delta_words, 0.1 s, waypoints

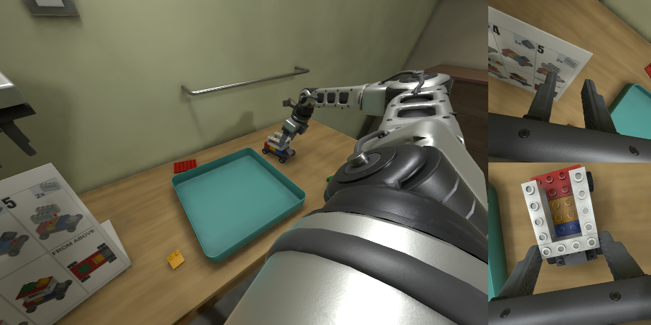R 183 403 624, -20 96 20, 71 0 70, 68. L -376 164 216, -34 92 21, 53 0 85, 30. Base. Head -50 40. Camera 1243, 0 64 76, 100 0 0

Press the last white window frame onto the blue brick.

R down 1 away 1 tipaway 0 open 11 L down 1 B500500500
